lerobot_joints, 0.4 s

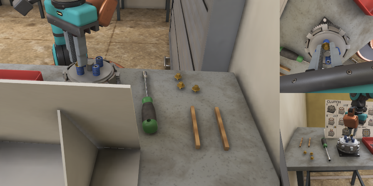R joints -17 -5 110 0 75 -119, 576 163 115, 0 0 -100, -69 -73 -1, 17. Camera 1064 285 391, -79 2 -61, 3 100 0
{"j1.pos": -17.5, "j2.pos": -4.9, "j3.pos": 109.6, "j4.pos": 0.1, "j5.pos": 74.9, "j6.pos": -119.2, "grip.pos": 15}

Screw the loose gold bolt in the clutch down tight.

{"j1.pos": -17.6, "j2.pos": -4.9, "j3.pos": 109.6, "j4.pos": 0.0, "j5.pos": 74.8, "j6.pos": -107.3, "grip.pos": 0}
